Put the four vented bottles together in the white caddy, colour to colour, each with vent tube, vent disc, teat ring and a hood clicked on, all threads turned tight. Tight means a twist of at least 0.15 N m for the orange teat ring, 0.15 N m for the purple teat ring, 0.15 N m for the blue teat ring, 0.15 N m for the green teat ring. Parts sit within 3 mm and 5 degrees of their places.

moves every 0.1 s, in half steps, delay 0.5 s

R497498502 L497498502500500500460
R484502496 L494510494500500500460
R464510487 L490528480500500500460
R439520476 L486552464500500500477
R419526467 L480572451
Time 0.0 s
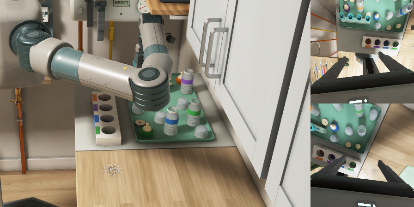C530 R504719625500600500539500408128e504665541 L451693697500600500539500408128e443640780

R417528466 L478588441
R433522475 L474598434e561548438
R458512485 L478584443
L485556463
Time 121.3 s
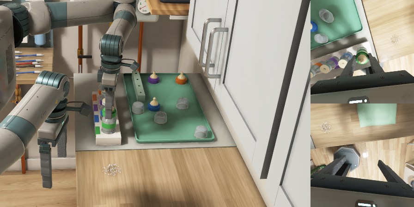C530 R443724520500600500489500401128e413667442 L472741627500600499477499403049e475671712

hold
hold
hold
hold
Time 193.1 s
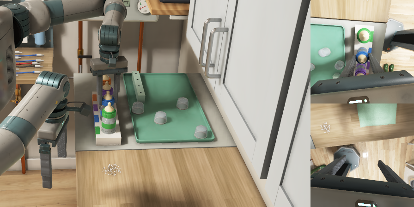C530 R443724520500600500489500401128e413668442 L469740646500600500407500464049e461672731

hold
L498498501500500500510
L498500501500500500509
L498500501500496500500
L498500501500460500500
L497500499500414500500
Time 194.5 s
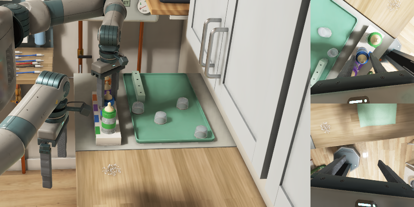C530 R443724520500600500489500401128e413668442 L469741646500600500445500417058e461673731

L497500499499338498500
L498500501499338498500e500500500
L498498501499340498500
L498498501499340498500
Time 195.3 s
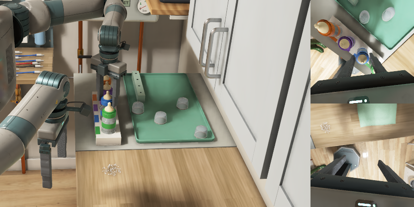C530 R443725520500600500489500401128e413668442 L469741647500600500594500465058e462673731

L498498501499338498500
L498500501499338498500e498504501
L498500501500338500500
Re499494498 L497500499500340500500e502496499
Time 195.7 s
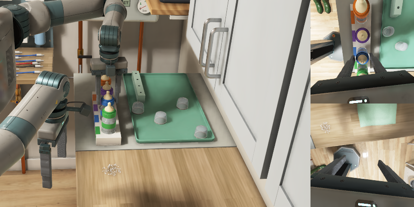C530 R443725520500600500489500401128e413668442 L469741646500600500593500538058e461673731

L497500499500338500500
L497498499500340500500
L498496501500338500500
L498498501500342500500e502498499
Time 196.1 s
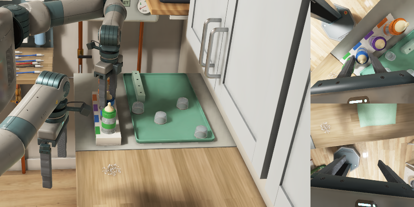C530 R443724520500600500489500401128e413668442 L469741647500600500533500595058e461674731

L497498502500376500500
L498498501500422500500
hold
hold
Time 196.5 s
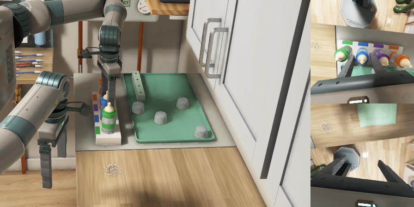C530 R443725520500600500489500401128e413667442 L469741646500600500442500581058e461674731

hold
hold
L497500499500500500460
L497500499500500500460
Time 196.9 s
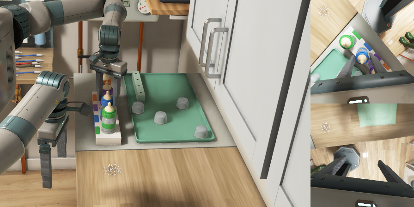C530 R443724520500600500489500401128e413668442 L469741647500600500409500542058e461674731

L497500499500500500460
L497500502500500500490
L497500502500504500490
L497500502500538500490
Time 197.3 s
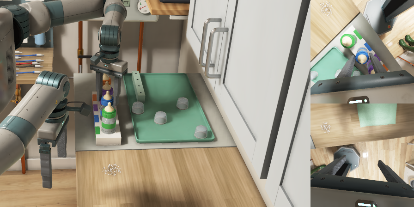C530 R443724520500600500489500401128e413668442 L469741647500600500408500539058e461674731

L497502502500584500500
L498502501500624500500e502500496
L498502501500646500500
L498502501502656499500
L498502501500660500500
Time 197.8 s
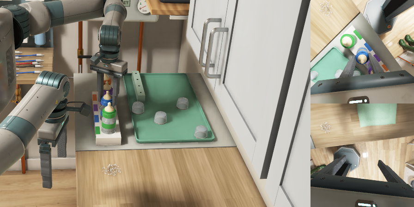C530 R443725520500600500489500401128e413668442 L469741646500600500408500540048e461674731

L497502502500662500500e502500499
L497502502500662500500
L497502502500662500500
L497502502500662500500e500500500
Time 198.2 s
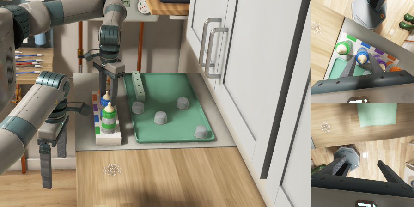C530 R443725520500600500489500401128e413668442 L469741646500600500439500579048e461674731

L498502501500662500500
L497502502500662500500
L497502502500662500500e500502500
L497502502500662500500
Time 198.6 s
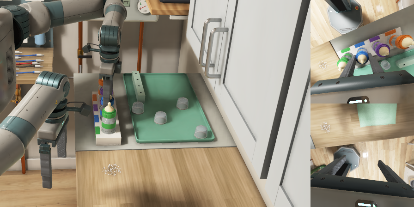C530 R443725520500600500489500401128e413668442 L469741646500600500518500598048e461674731

L498502501500662500500
L498504501501662502500e503498498
L498504501501660502500
L498502501502660499500
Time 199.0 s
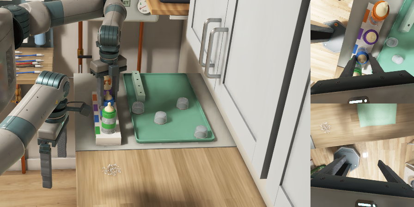C530 R443724520500600500489500401128e413668442 L469741646500600500590500543048e461674731

L497502502500662500500
L498502504500662500500e501498497
L499502503500662500500
L498502501502662499500
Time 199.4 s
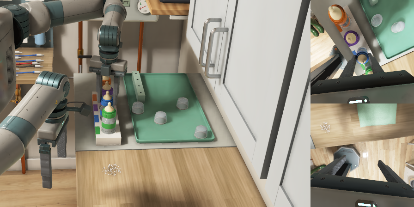C530 R443725520500600500489500401128e413668442 L469741646500600500592500460048e461674731

L498502501502662499500
L498502501502662499500e504498495
L498502501500662500500
L498502501500660500500
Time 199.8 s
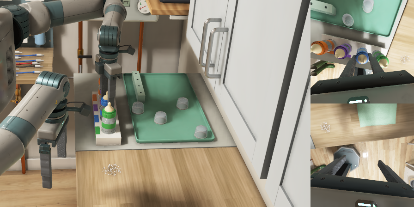C530 R443725520500600500489500401128e413668442 L469741646500600500531500405048e461673731

L498502501500628500500
L498502501500582500500
hold
hold
